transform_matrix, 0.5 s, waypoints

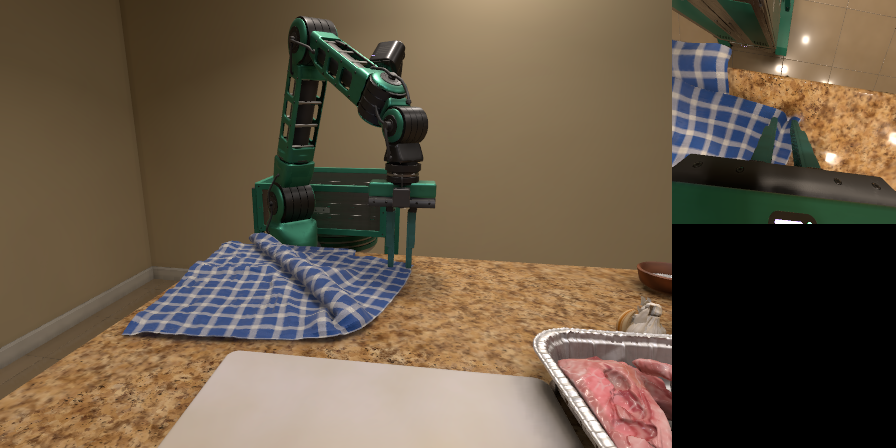R 625 292 924, 0 0 -100, -1 100 0, 24. Camera 1426 323 1207, -95 -20 -25, -20 98 0
matrix: -1.000 -0.008 0.000 0.625 -0.008 1.000 0.003 0.292 0.000 0.003 -1.000 0.924; gripper: 0.024

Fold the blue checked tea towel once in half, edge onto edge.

matrix: -1.000 -0.007 0.002 0.624 -0.007 1.000 -0.001 0.293 -0.002 -0.001 -1.000 0.921; gripper: 0.007
